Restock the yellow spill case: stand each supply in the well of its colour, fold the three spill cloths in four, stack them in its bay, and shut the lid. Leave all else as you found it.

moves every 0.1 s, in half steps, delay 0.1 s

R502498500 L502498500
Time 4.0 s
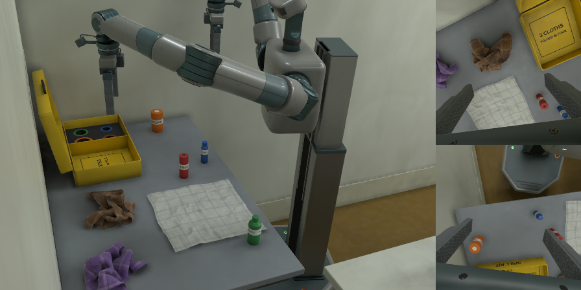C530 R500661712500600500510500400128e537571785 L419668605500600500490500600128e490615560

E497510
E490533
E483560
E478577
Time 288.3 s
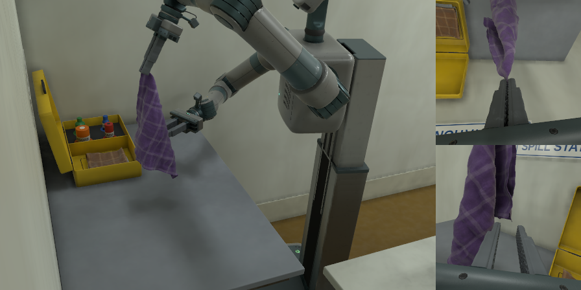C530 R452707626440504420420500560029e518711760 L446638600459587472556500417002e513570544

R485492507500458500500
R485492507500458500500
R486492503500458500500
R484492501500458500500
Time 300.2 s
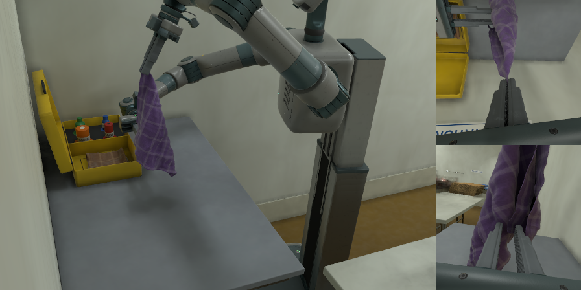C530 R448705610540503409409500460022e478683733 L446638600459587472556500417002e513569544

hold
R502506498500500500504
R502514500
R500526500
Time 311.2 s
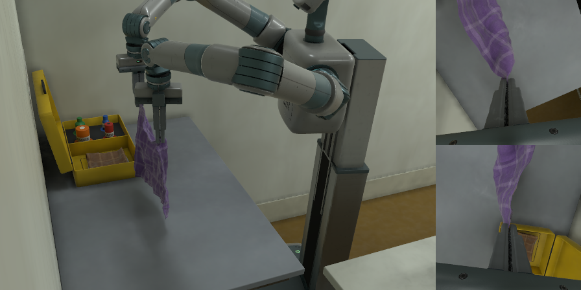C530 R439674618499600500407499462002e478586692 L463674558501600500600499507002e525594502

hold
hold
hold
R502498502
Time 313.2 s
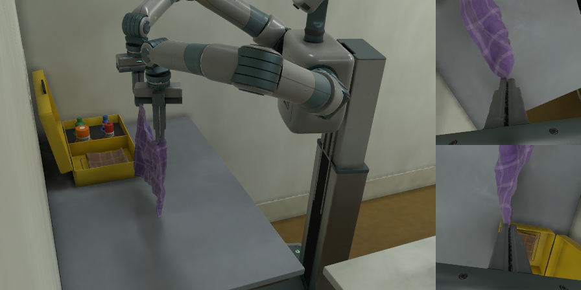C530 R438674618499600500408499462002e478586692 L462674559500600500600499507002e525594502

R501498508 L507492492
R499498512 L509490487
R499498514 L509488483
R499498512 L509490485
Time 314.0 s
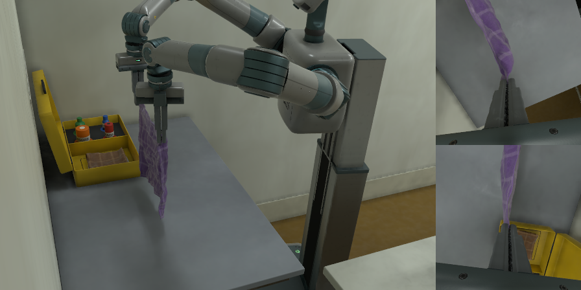C530 R438674620499600500408499462002e478586694 L464672555500600500600500507002e528595500

hold
hold
hold
hold
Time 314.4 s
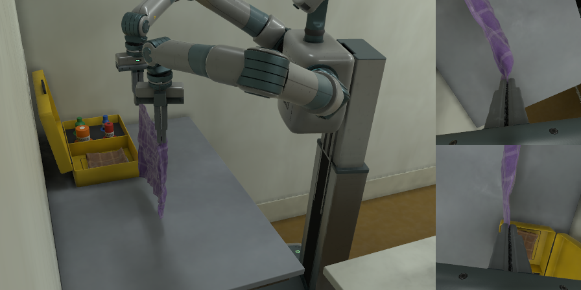C530 R438674620499600500408499462002e478586694 L464672555501600500600499507002e528595500

hold
hold
hold
hold
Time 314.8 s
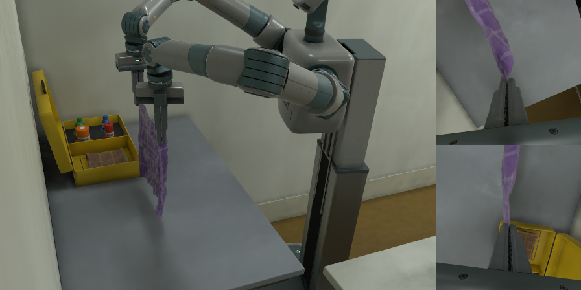C530 R438674620499600500408499462002e478586694 L464672555500600500600500507002e528595500

hold
hold
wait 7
R504514504 L504512500
R506528504e492512493 L508528501
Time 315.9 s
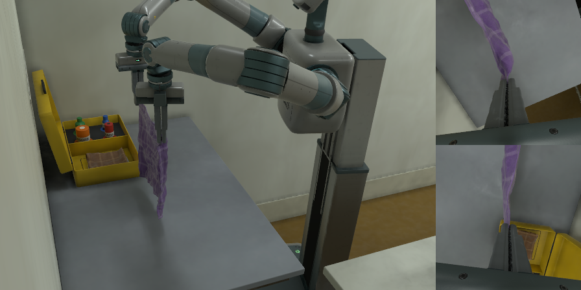C530 R438674620499600500408499462002e478586694 L464672555500600500600500507002e528595500

R511546509500500498500e488518495 L514546501
R519554509502500496500 L520556503500500498500
R529558514 L529556508502500496500e494520494
R539554519502500494500 L537554515502500494500
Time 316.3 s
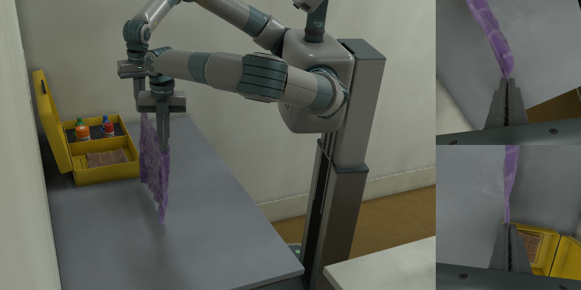C530 R440681621500600501408501462002e477588694 L466680555501600500600499507002e528597499

R546548523502500494500 L547548519502500494500
R554538526503500492500 L554540524503500492500
R560534526503500492500 L560534524503500492500
R562530527503500490500 L562530525503500490500
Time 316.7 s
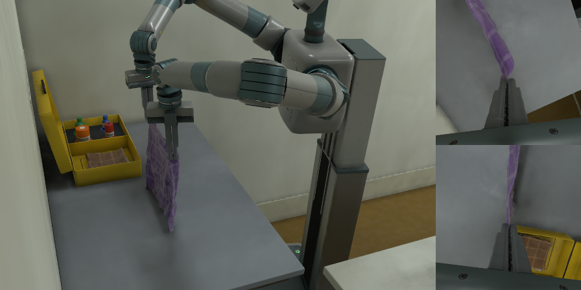C530 R447690624504600502408504462002e476590696 L473688558504600502600495507002e528600497

R562530527503500490500 L562530527503500490500
R560532526505500490500e497504508 L562532527505500492500
R558536526505500492500 L560534526505500492500
R556538524505500492500 L558538524503500492500
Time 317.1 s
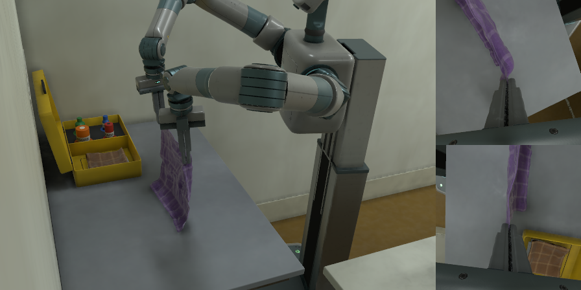C530 R457695628509600504408510462002e476591699 L483694562509600504599491507002e528602496

R554542524503500492500 L555542522503500492500
R550544524503500492500 L553544522503500492500
R550546524503500492500 L551546522503500492500e486518501
R550546524503500492500 L550544524503500492500
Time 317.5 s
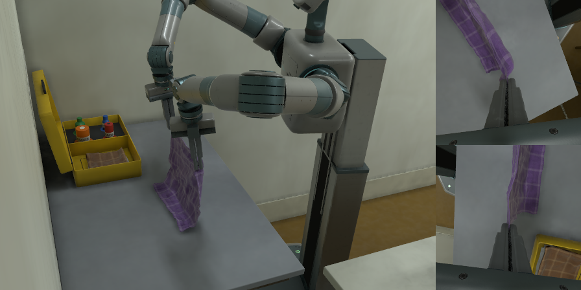C530 R465702631513599506409514462002e475592700 L492701565513599506599486507002e527605495

R551546522503500492500 L551544522503500492500
R551546522503500492500 L553546522503500492500
R551546522503500492500 L551546522503498492500
R551546522502500494500 L551546522503500492500
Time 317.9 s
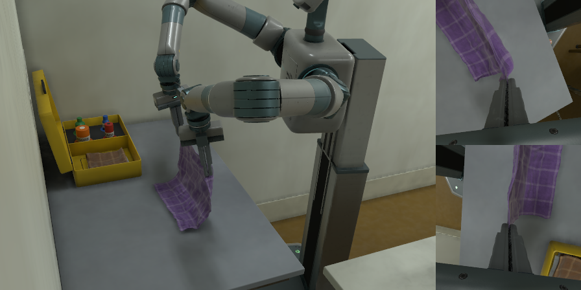C530 R473710635517598507409518462002e473595700 L500709569517598507598482506002e525608495

R549546522502500494500e486534501 L551546522502500494500
R549546522502500494500e481546509 L551546522502500494500
R541538519502500494500e483544509 L543538517502500494500
R531528516502500496500e487534507 L533528514
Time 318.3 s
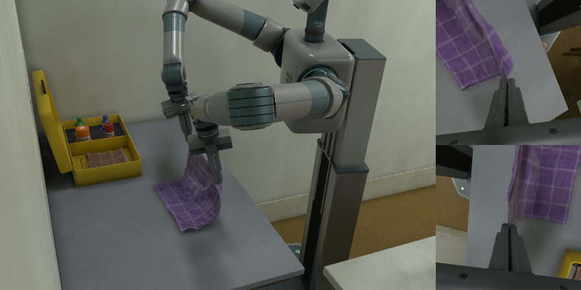C530 R481718638520598509410522463002e471600700 L508717572521597509597478506002e522613495

R519516511e492520501
Re496510500 L512506505
hold
hold
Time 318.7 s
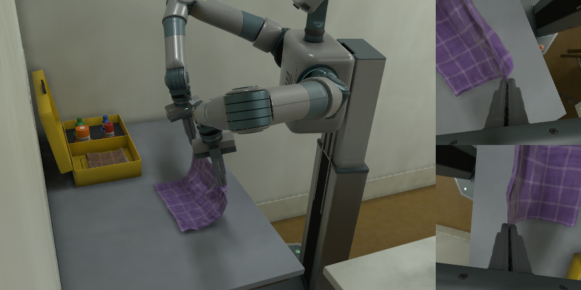C530 R484721639522597509410524463002e470603701 L511720573522597509597477506002e521616496

hold
hold
R506512504 L508512505e494518498
R508526505 L513526509e488540499
R510544505e484548499 L517542511e482552499
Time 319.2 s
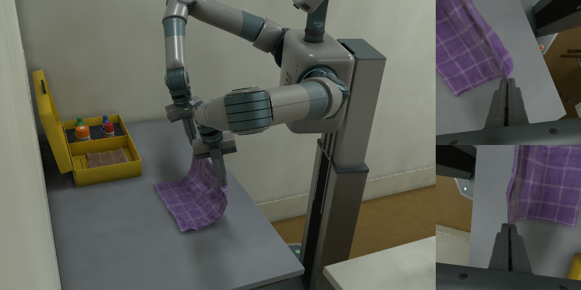C530 R484722639522597509410524463002e470604701 L511721573522597509597477506002e521616495

R502554502500500498500e478568504 L513552509e482550503
R488554497500500496500e478576502 L498554502502500496500e482542505
R473550492502500494500 L480552495502500494500
R463544487503500492500 L465546487503500492500
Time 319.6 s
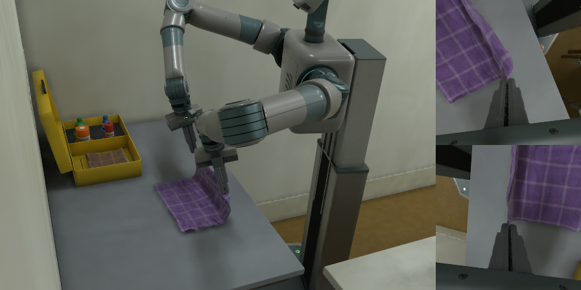C530 R484730639523597510411525463002e467612701 L512729574523597510597476506002e518624496

R459542483505500492500 L459542483503500492500
R457540483503500492500 L455540483503500492500
R455538483503500492500 L455538483505500492500
R455538483503500490500 L455538483505500490500
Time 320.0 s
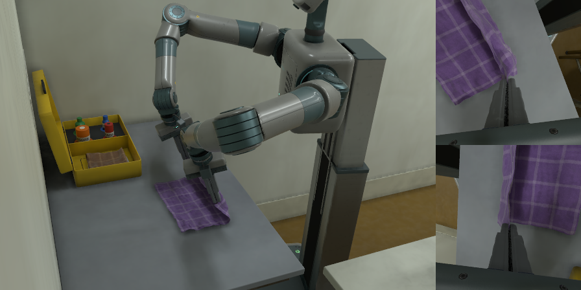C530 R477738636528595512412530464002e464622698 L505736571529595512595471505002e516629496

R455536483505500490500 L453538483505500490500
R455536483505500490500 L453538481503500488500
R453536483505500490500 L453538483503500488500
R453538485505500488500 L453538483505500488500
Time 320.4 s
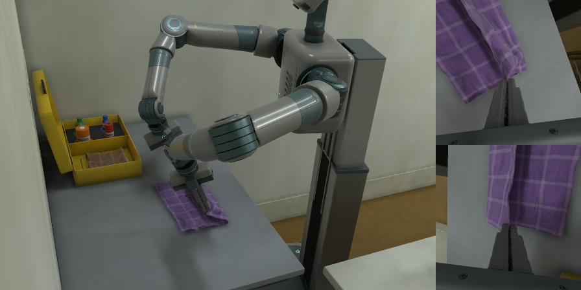C530 R469744633534593514414537464002e463632693 L497743568535593514593464505002e514635498

R453538485505500488500 L455538483505500488500
R455536483505500488500 L455538483505500488500
R455536483505500488500 L455538483505500488500
R455536483505500488500 L455538483505500488500
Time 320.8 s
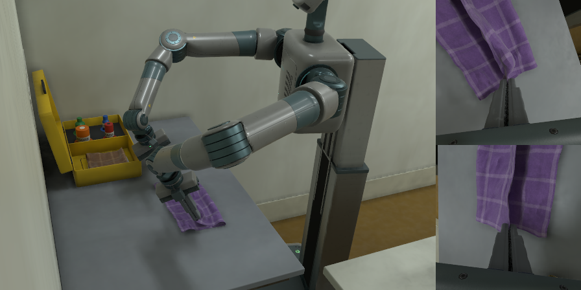C530 R461750630541590517417544466002e463643686 L490750565542589517590457503002e510641501

R457536485505500488500 L457538483505500488500
R465530487505500490500 L465532485505500488500
R475522490505500492500 L475524490503500490500
L486512495
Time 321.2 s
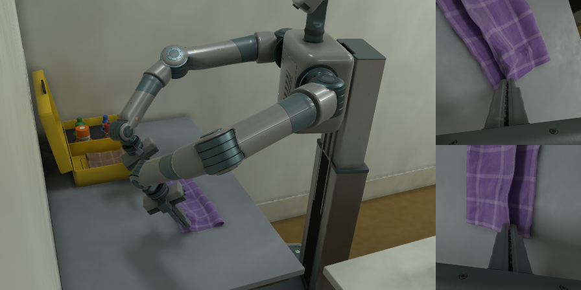C530 R454756627547586519420551467002e465655676 L482756562548585520587451502002e506649505

L494504500
R500498502500498500500
hold
hold
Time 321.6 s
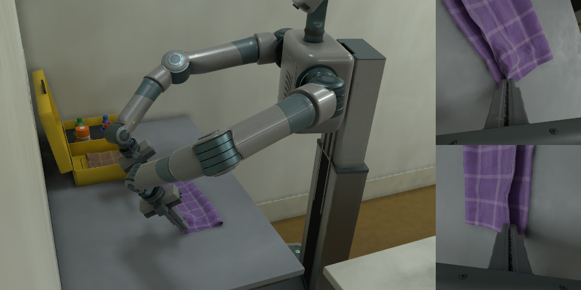C530 R453757626548585520421552468002e467658672 L481757562549585520586449502002e505651507

hold
hold
R502498502500500498500 L502498502502500496500
R500498502502500496500 L502496502503500492500
R498498502502500494500 L500496500505500486500
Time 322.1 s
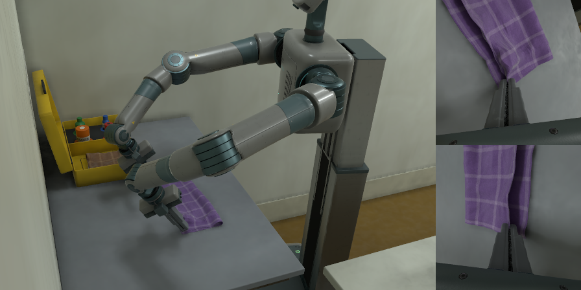C530 R452757626548585520421553467002e467659671 L481757562550584520586449502002e504651507

R496498500503500492500 L498496500505500484500
R496498500503500490500 L498496498505500482500
R496498500503500490500 L500496500505500482500
R500498500 L502496502505500486500
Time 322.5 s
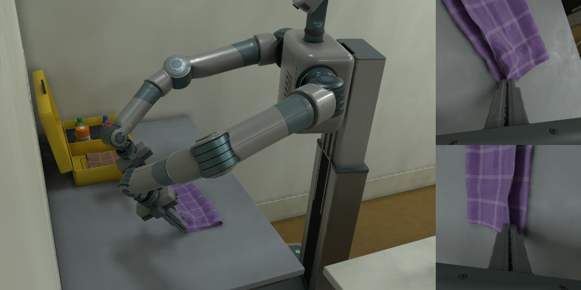C530 R451757626552583521424556468002e469662667 L480757561556579523582442500002e503654510

R502498500502500496500 L502496502505500488500
R502496502502500498500
hold
hold
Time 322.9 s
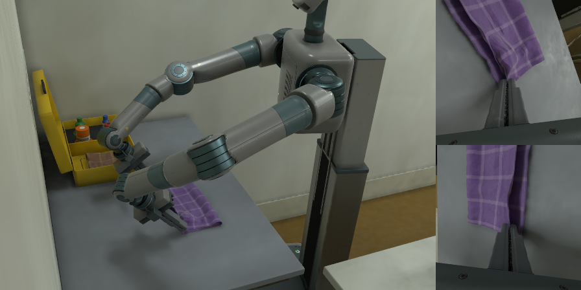C530 R451757625555581522426559469002e471666663 L480757561562574525577436498002e501657512

hold
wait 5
R506498504500500500514 L502498502500500500514
hold
hold
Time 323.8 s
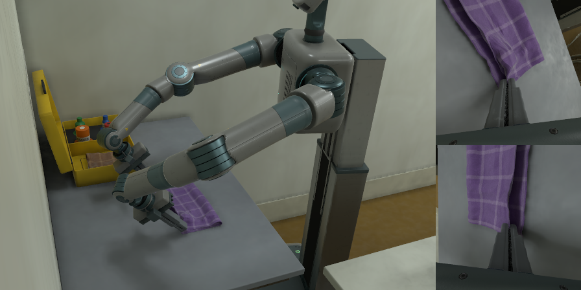C530 R451757625555580523426560469011e471666662 L480757561562574525577436498011e501658512

R504496504
hold
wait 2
R498498502498500506500 L496496500498500506500
R494496500495500512500 L492496497495500514500
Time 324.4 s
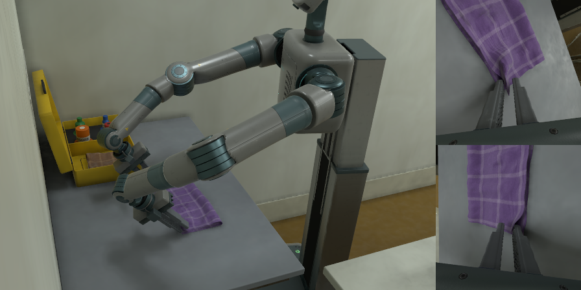C530 R451757625555580523426560469016e471666663 L480757561562574526577436498016e501658512

R488494497493500518500 L486494495492500522500
R486492495490500521500 L482492495490500525500
R484492495490500525500e481450537 L478492492488500527500e507460484
R484492493488500525500e483448535 L478492492488500527500e507460486
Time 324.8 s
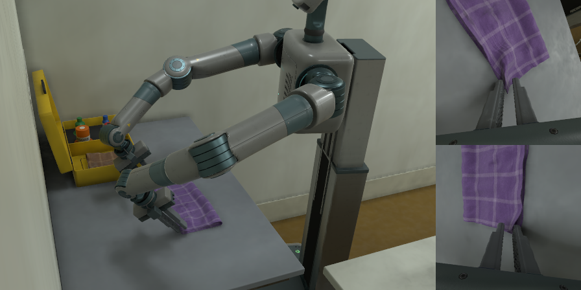C530 R449757625549585520421553468016e468661668 L478756560555580523582443500016e503654510

R482492495488500525500e486450533 L478490492488500529500
R482490493488500525500e488458531 L482488493488500529500
R482486495488500525500 L484480495488500529500
R486480495490500525500 L488474497488500529500
